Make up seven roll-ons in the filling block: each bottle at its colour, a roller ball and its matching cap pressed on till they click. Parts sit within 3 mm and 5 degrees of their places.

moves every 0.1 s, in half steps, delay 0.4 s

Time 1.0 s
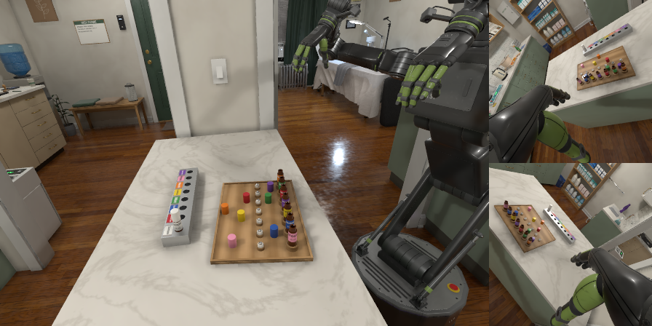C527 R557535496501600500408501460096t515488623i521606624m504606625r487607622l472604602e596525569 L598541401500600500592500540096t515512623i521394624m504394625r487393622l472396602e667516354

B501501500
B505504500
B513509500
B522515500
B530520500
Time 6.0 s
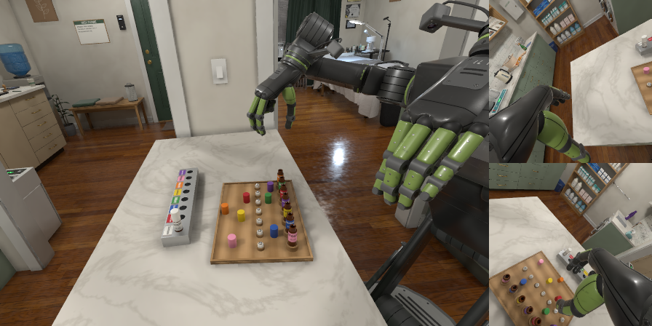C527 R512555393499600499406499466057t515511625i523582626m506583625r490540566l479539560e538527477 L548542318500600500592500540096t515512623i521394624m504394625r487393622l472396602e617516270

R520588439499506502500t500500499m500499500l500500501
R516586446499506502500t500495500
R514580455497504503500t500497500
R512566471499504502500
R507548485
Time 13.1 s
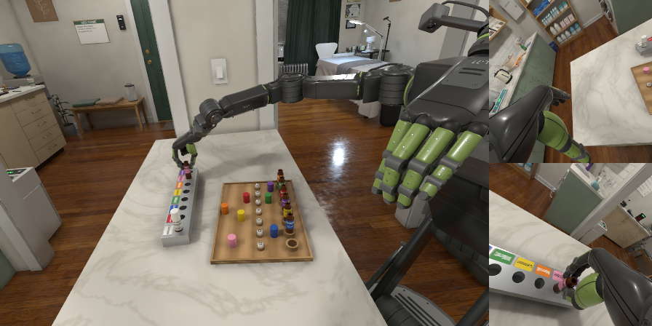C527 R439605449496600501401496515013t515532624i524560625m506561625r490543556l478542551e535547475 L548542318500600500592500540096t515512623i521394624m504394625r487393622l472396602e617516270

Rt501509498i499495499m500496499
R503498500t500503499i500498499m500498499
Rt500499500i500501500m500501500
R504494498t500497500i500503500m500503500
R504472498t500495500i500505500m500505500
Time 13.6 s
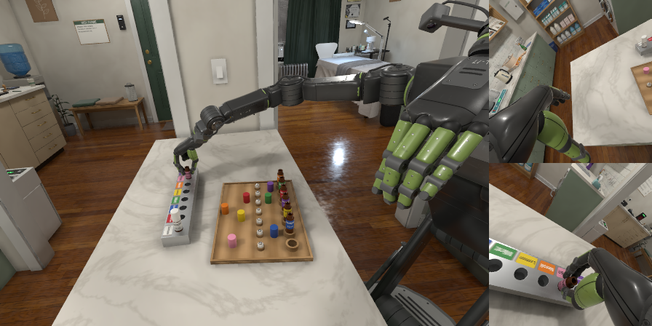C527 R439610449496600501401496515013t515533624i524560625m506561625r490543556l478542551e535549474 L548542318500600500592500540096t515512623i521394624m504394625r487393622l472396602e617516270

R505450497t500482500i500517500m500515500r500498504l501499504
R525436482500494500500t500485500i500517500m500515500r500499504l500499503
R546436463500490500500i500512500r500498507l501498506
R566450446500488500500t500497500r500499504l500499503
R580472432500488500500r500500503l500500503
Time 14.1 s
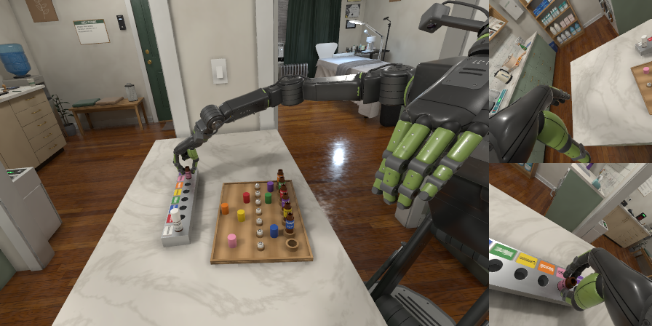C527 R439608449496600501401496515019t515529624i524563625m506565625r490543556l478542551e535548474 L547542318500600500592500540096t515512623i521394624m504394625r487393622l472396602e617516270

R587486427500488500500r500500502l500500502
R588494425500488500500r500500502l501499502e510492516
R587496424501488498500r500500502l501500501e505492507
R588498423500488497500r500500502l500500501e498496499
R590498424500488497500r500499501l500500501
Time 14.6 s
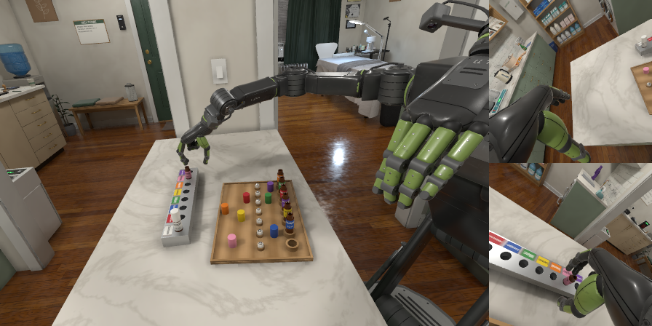C527 R452595438496600501400496507050t515514624i524579626m506579625r490541563l478540557e540543483 L548542318500600500592500540096t515512623i521394624m504394625r487393622l472396602e617516270

R588500425498488499500
R588500425500486500500
R588500425501486498500
R586498426500488497500
R586498426498488499500
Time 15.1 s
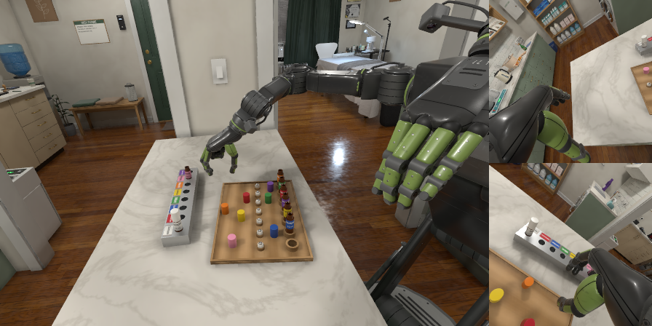C527 R475594417496600500400496496050t515514624i524579626m506579625r490541566l478539559e541542485 L548542318500600500592500540096t515512623i521394624m504394625r487393622l472396602e617516270

R587500427500488500500
R587504427500488500500e471500442
R580508432500488500500e472498437
R571510440501488498500
R553512456
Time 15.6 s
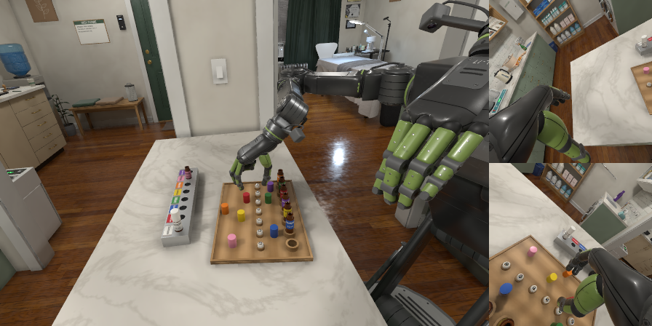C527 R501594395496600499402496483050t515514624i524579626m506579625r490540566l479539560e535543475 L548542318500600500592500540096t515512623i521394624m504394625r487393622l472396602e617516270

R533512473
R516510490
hold
hold
hold
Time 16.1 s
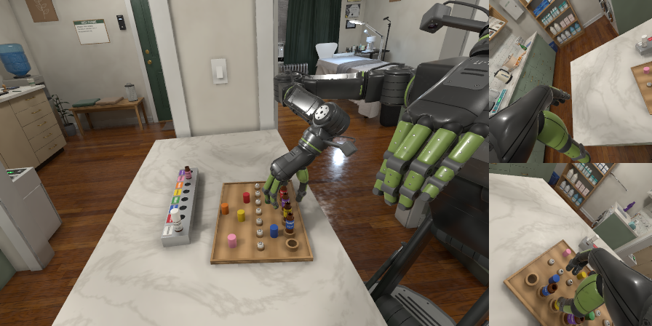C527 R519597379496600500403496474050t515514624i524579626m506579625r490540566l479539560e529544460 L548542317500600500592500540096t515512623i521394624m504394625r487393622l472396602e617516270

hold
hold
R500498500
R499500502
hold
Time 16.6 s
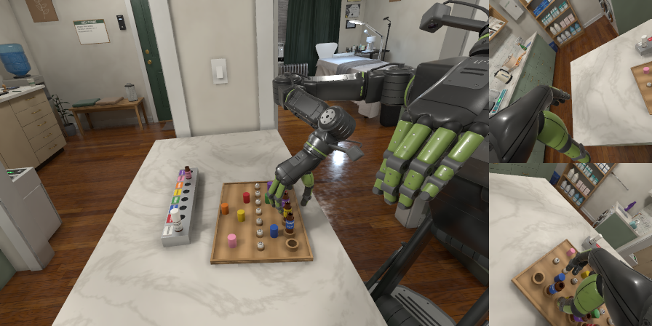C527 R520598378497600499403497474050t515514624i524579626m506579625r490540566l479539560e529545460 L548542317500600500592500540096t515512623i521394624m504394625r487393622l472396602e617516270

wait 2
R504512501t500512500i500488500m500488500
R503528500499500502500
R502540501t500511500i500487500m500488500
R502544501t500510500m500490500
R502536501t500508500i500494500m500495500
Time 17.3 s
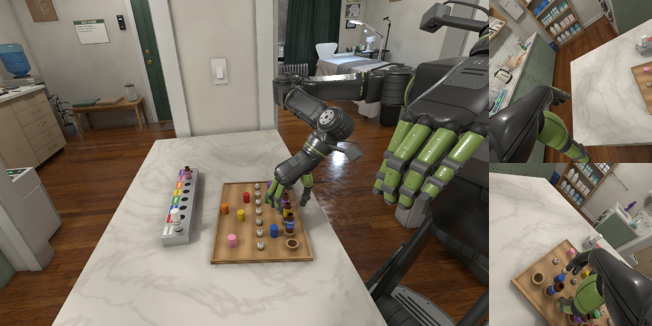C527 R520599378497600499403497474049t515515624i524579626m506579625r490540566l479539560e529545460 L548542317500600500592500540096t515512623i521394624m504394625r487393622l472396602e617516270

R503524500t500503500i500495500m500495500
R503512500i499498500m500499500
Rt500504499i499497499m500497499l500500499
Rt501512496i499495498m500495497r500500497l501500497
R502494501t502515495i499494498m500493497
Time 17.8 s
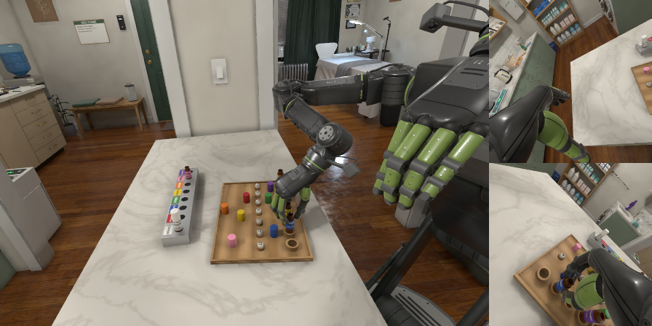C527 R520609378496600499403496474016t515531624i524563626m506563625r490540566l479539560e530551460 L548542317500600500592500540096t515512623i521394624m504394625r487393622l472396602e617516270

R500474503r500500497l501501497
R495452503500504500500t501515495i499492497m499492497r500500497l501500497
R473440511m499491497r500500497l500500498
R446436520500504500500r500500497l500500498
R422446531500504500500m500492497r500500497l500500498
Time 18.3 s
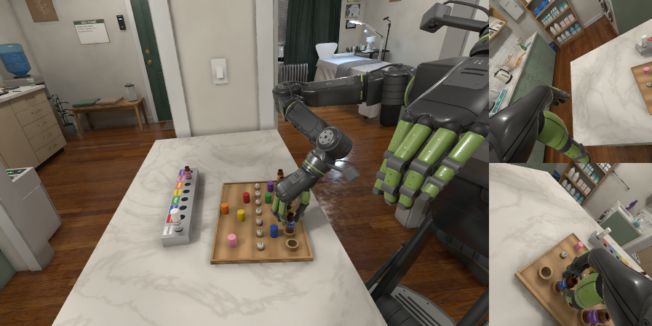C527 R520610378496600499403496474013t515533624i524561625m507561625r490540563l479539557e530550460 L548542317500600500592500540096t515512623i521394624m504394625r487393622l472396602e617516270

R408460535500504500500
R400472536500506500500t501514496i498494498r500501498l500501498
R398480538
R398484538499504502500
R400486536499504502500t500513496m500493497r499501499l500501499
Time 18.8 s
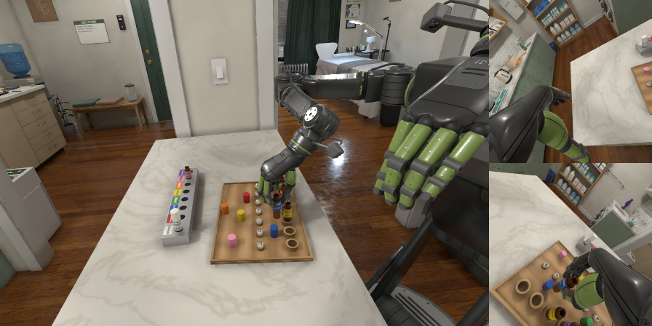C527 R509596382496600499403496477013t515533624i524560625m506561625r491540559l479539554e531543465 L548542317500600500592500540096t515512623i521394624m504394625r487393622l472396602e617516270

R400488536499506502500t500512496m500494497
R400488536i499495499r499501499l500501499
R400490536500504500500r500502499
R401492534500506500500
R406496531500506503500
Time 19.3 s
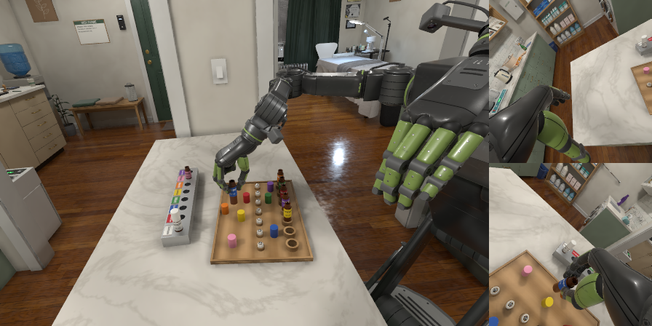C527 R480591392497600499402497481013t515532624i523560625m506561625r490541557l479541551e533542470 L548542318500600500592500540096t515512623i521394624m504394625r487393622l472396602e617516270

R417500527500504503500
R442508519
R465512510
R486508504
Rt500511497
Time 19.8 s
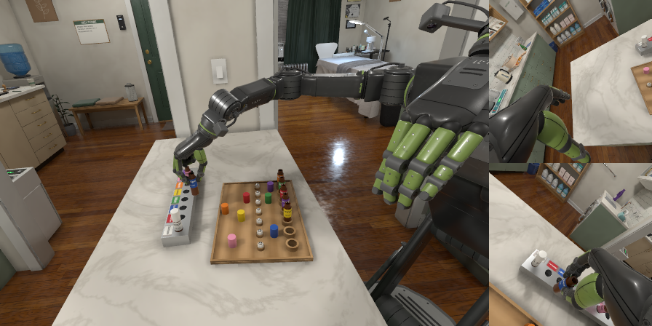C527 R450590403497600499401497487013t515533624i523561625m506561625r490543556l478542551e529542461 L548542318500600500592500540096t515512623i521394624m504394625r487393622l472396602e617516270

hold
Ri500495498
hold
Rt500511497m499494498
hold
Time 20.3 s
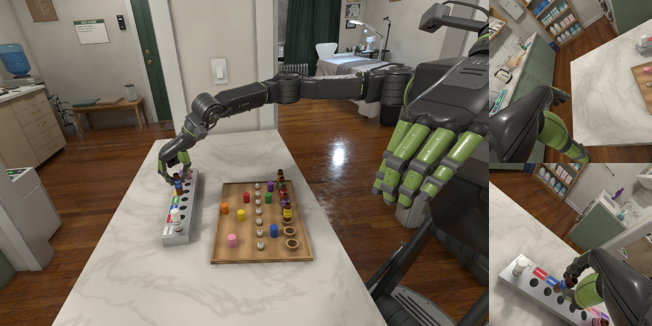C527 R443592406497600499401497487013t515532624i523561625m506561625r490543556l478542551e529543458 L548542318500600500592500540096t515512623i521394624m504394625r487393622l472396602e617516270

R504496498
hold
R504496498
hold
hold
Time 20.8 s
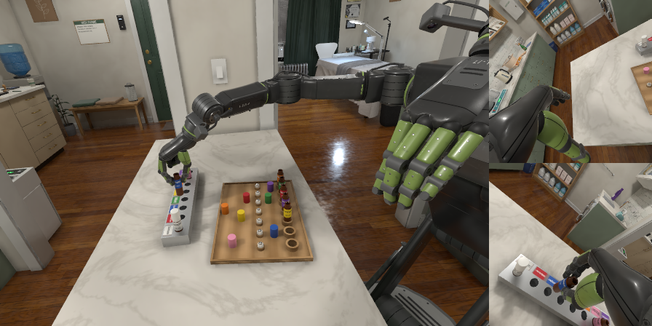C527 R443592406497600499401497487013t515532624i524560625m506561625r490543556l478542551e529543458 L548542318500600500592500540096t515512623i521394624m504394625r487393622l472396602e617516270

R504522498
R503546497502500501500
R503552497
R501540498
R503532500
R503526500
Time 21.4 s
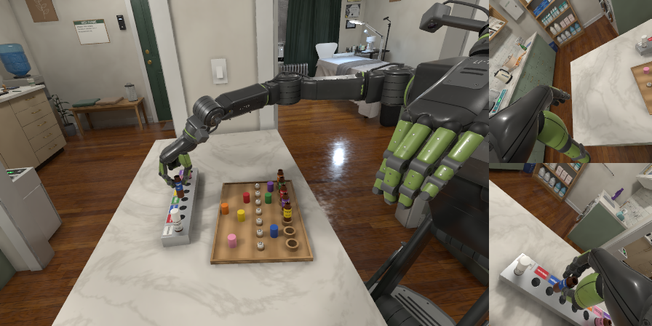C527 R443597405496600500401496487013t515532624i524560625m506561625r490543556l478542551e529545457 L548542318500600500592500540096t515512623i521394624m504394625r487393622l472396602e617516270

R504528501
R503530500
R503520500
hold
hold
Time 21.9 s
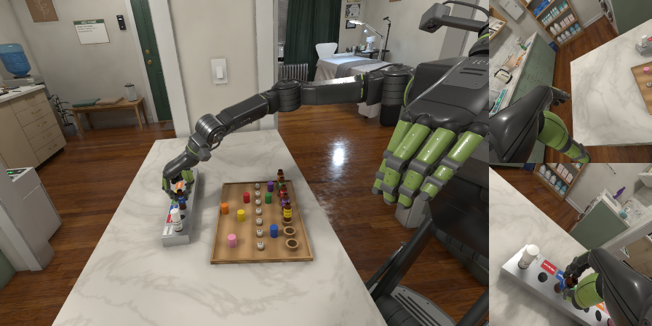C527 R443606405496600500401496487013t514532624i524560625m506561625r490543556l478542551e529549456 L548542318500600500592500540096t515512623i521394624m504394625r487393622l472396602e617516270

hold
hold
hold
R503494500
hold
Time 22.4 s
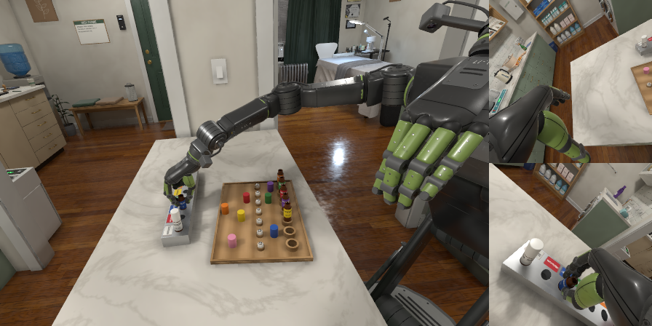C527 R443610405496600500401496487013t514532624i524560625m506561625r490543556l478542551e529551456 L548542318500600500592500540096t515512623i521394624m504394625r487393622l472396602e617516270

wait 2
R503498500t501506499i499498500m500496499
Rt501500500i500499500m500499500
R503500500t500498500i500502500m500502500
Rt500496500i500504500m500504500
Rt500490500i500512500m500512500r500499502l500499501
Rt500486500i500515500m500515500r500497503l501498505
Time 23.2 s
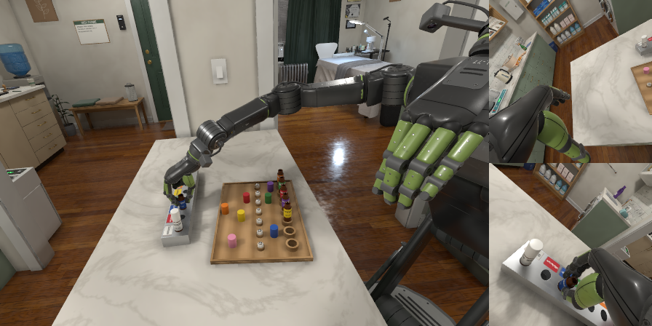C527 R443610405496600500401496487013t514532624i524560625m506561625r490543556l478542551e529551456 L548542318500600500592500540096t515512623i521394624m504394625r487393622l472396602e617516270

Rt500489500r500498506l500499504
Rm501505500r500499504l501498504
Rl500499504
Rr500500502l501499504
R503496500r500500502l500501503
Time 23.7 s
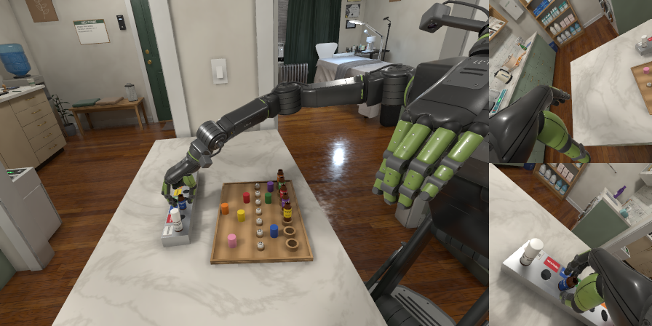C527 R443610405496600500401496487035t515522624i524572625m506572625r490541558l478540552e529551456 L548542318500600500592500540096t515512623i521394624m504394625r487393622l472396602e617516270

R503494500r500500502l500500502
R503482500r500500502l500500501
R504462501r500500502
R514440499r500500502
R532424496
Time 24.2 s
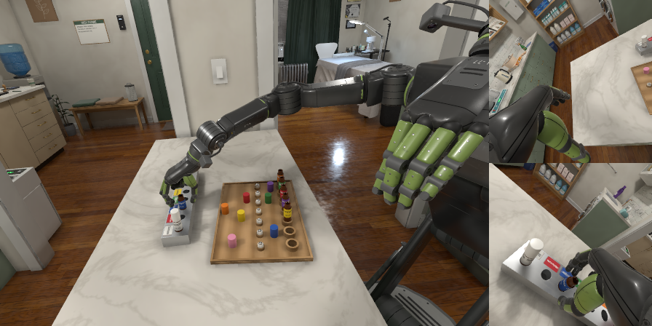C527 R443610405496600500401496487046t515516624i524577625m507577625r490540563l479539559e529551456 L548542318500600500592500540096t515512623i521394624m504394625r487393622l472396602e617516270

R560430490500498500500
R588456485
R605478481500498500500e517484548
R612492479e516488540
R612500479500498497500
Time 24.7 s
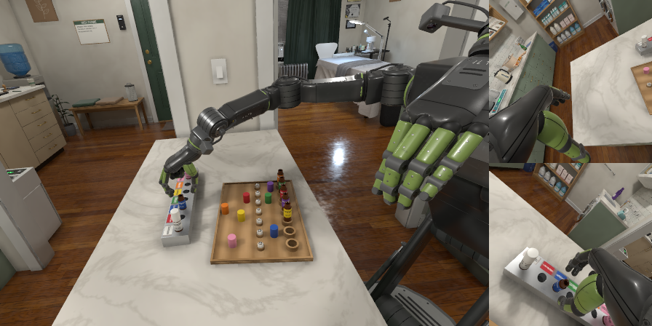C527 R447597404496600500401496487046t515516624i524577625m507577625r490540566l478539560e530544462 L548542318500600500592500540096t515512623i521394624m504394625r487393622l472396602e617516270

R610508477500498497500
R612510479
R613510477501498498500
R612510479
R612514479500498497500
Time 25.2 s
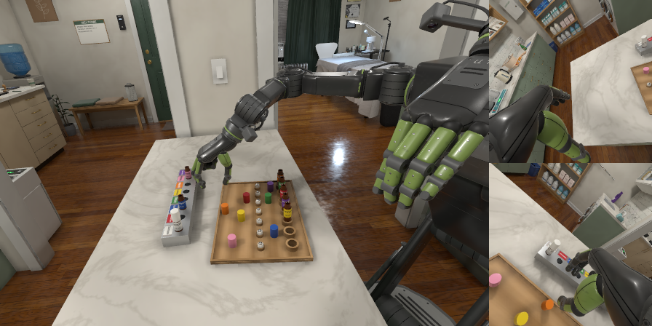C527 R472592399495600499401495485046t515516624i524577625m507577625r490540566l478539560e534542472 L548542318500600500592500540096t515512623i521394624m504394625r487393622l472396602e617516270

R607516478500496497500
R599518478
R579520483
R553520490
R529516496
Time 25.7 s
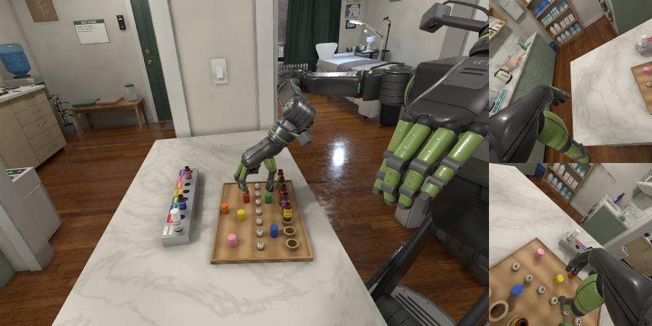C527 R502595394495600499401495484046t515516624i524577625m507577625r490540566l478539560e535543475 L548542318500600500592500540096t515512623i521394624m504394625r487393622l472396602e617516270

R513506497
hold
hold
R502498501
hold
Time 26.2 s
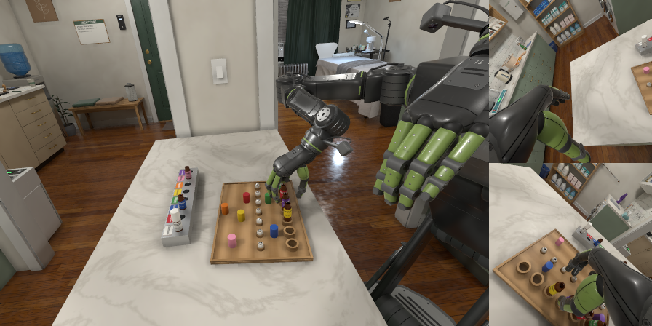C527 R520600390496600499402496483046t515516624i524577625m507577625r490540566l478539560e533547470 L548542317500600500592500540096t515512623i521394624m504394625r487393622l472396602e617516270

hold
R502500501
hold
R502500501
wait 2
R503510500t500506500i499494500m500494500
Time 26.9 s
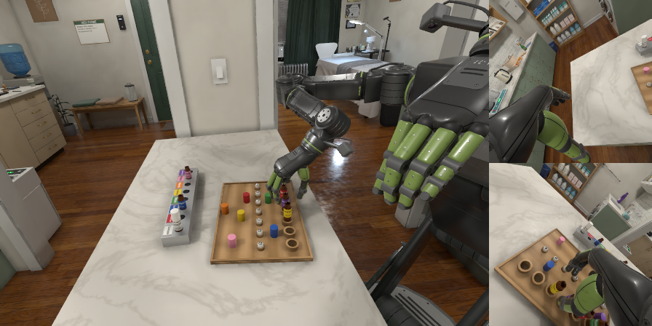C527 R520600390496600499402496483046t515516624i524577625m507577625r490540566l478539560e533547470 L548542318500600500592500540096t515512623i521394624m504394625r487393622l472396602e617516270

R503524500t500512500i499488500m500488500
R501532498t500512500i500488500m500488500
R500534500t500511500i500489500m500489500
R502530501t500503500i500495500m500494500e500508497
R503520500t500503500i500496500m500496500
R503508500t500500499i500499500
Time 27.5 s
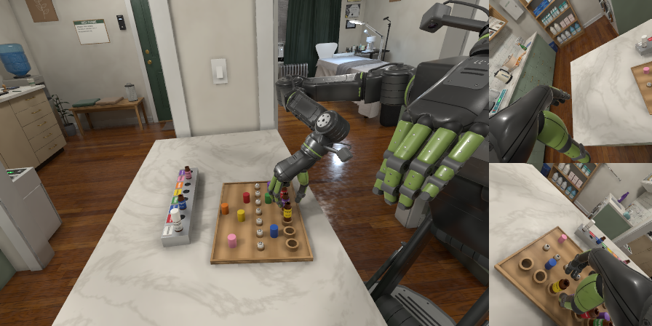C527 R520604390497600499402497483030t515524624i523569625m507569626r490540566l478539560e533548470 L548542317500600500592500540096t515512623i521394624m504394625r487393622l472396602e617516270

Rt501507498i499497499m500496498r500500499l500500499
Rt501513496i499494498m499494497r500500497l501500497
R502494501t502516495i499492497m499493496
R502478501500502500500r500500497l501501497
R496460505500504500500i499491497m500493497r500500497l501501497
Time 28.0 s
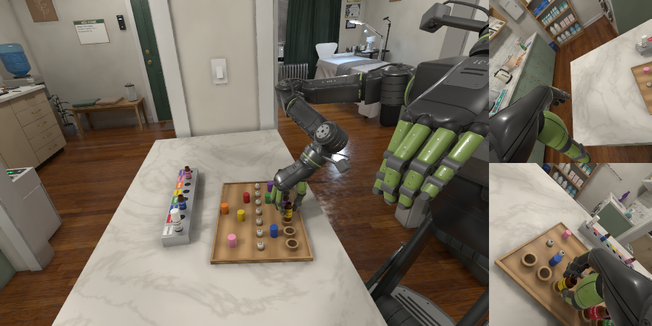C527 R520610390496600499402496483016t515530624i524562626m507561626r490540566l478539560e533551469 L548542318500600500592500540096t515512623i521394624m504394625r487393622l472396602e617516270

R470452517500506500500r500500497
R442456529500506500500t501514496m500494498r500500497l500500498
R422464537500506500500
R414472540500506500500t502514496i497490497m500499500r500501497l500500498
R412476543499504502500
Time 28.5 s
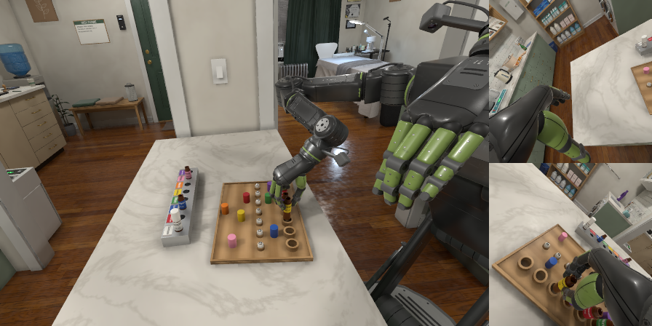C527 R517604391497600500401497485012t515532623i525561625m506558624r490540561l479540555e534547471 L548542317500600500592500540096t515512623i521394624m504394625r487393622l472396602e617516270

R410478545499504502500t504510497i498491497m500501501l500501498
R412480543500506500500t504508498i498491497m500501501r499501499
R413482542500506500500t504507498m500502501r499501499l500501499
R412482543499506502500t503506499i498492498l500501499
R412482543500506503500t503505499r500501499
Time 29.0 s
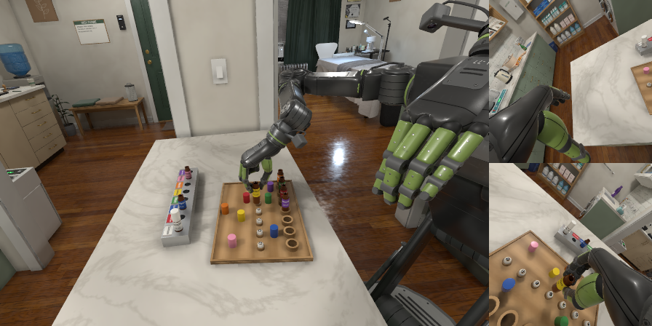C527 R496597401497600499401497489009t513534623i524563626m506555623r491541558l479540552e537544479 L548542318500600500592500540096t515512623i521394624m504394625r487393622l472396602e617516270

R412482543500506503500t502505499
R411482541499506502500t502505499m500499500r500501499
R411484541499506502500t502504499i499493498r500501500
R414486540i499494498r500500501l500500501
R420490537502504501500t502504499
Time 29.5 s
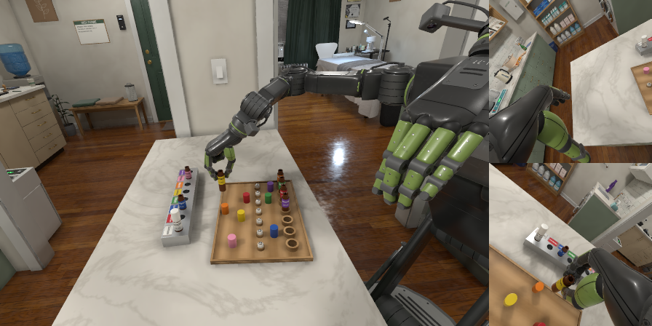C527 R471593413497600500400497495012t515533624i524562626m506557624r490542556l478542551e538542480 L548542318500600500592500540096t515512623i521394624m504394625r487393622l472396602e617516270

R431494533502506501500t502503499i499495498m500501500r500499502l501499502
R452502523l501499502
R471508513t501504499r500500502
R489506504t501508498i499494498m500499499
Rt501511497i499493498m500497499r500500499l500501499
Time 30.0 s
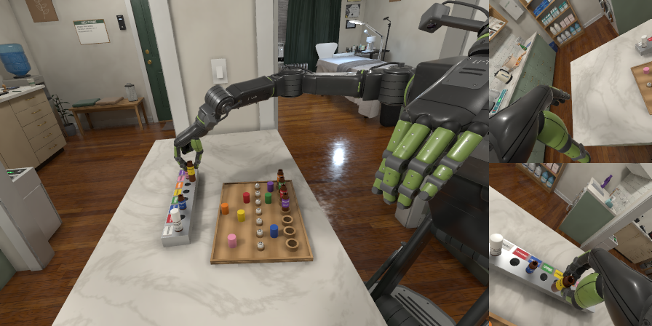C527 R447591425497600500400497500012t515531624i524562626m506556624r490542557l478542552e534542473 L548542318500600500592500540096t515512623i521394624m504394625r487393622l472396602e617516270

Rt502512497r500501498
Ri499492498l500501498
Rr499501498
Rt502508498i498492498
R504496498t502506499i498493498
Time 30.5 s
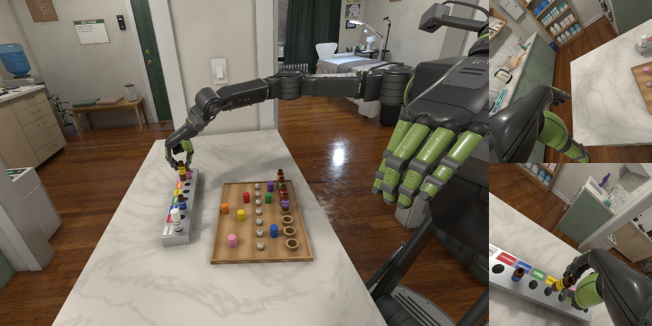C527 R441592428497600500400497501011t514532624i524561625m506555624r490542558l478541553e532543469 L548542318500600500592500540096t515512623i521394624m504394625r487393622l472396602e617516270

R504496495t502505499m500501500
Rt502504499i499494498r500500501l500500501
R504496498t502503500i499495499m500502501r500499502l501499502
Rt502502500r500499503
Rl501499502
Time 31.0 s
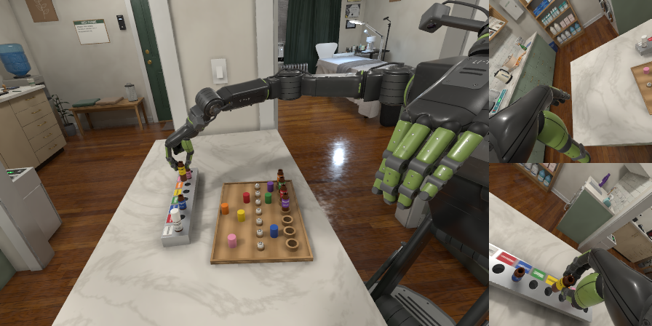C527 R441592427497600500400497501011t515532624i524562626m506555624r489543556l478542551e532543469 L548542318500600500592500540096t515512623i521394624m504394625r487393622l472396602e617516270

R503508503497500500500t501503499i500497499m500501500r500499502l500499502
R501530508494500498500t500502499r500499503l500499503
R499544510494500498500m500501500
R500542503r500499503l501500502
R503534500t500505499i499497499r500500501
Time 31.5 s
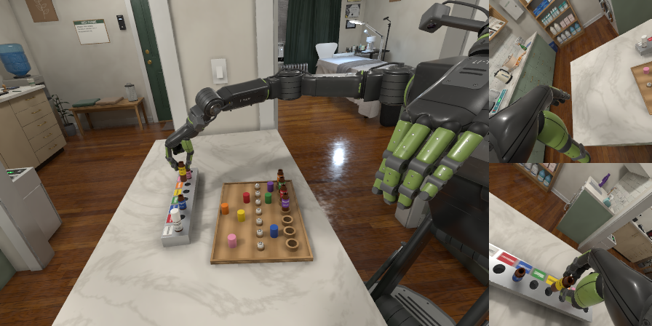C527 R441592427496600500400496501014t516530625i524561626m506557624r490542559l479541554e532543468 L548542318500600500592500540096t515512623i521394624m504394625r487393622l472396602e617516270

R503528497t501507499i499496499m500499500r500500499l501500499
R504526498t501508498i499495498m500498499r500500497l500500498
R504530498r500500497
R503526500t501506499m500499500l500501498
Rt502505499i499494499r500501498
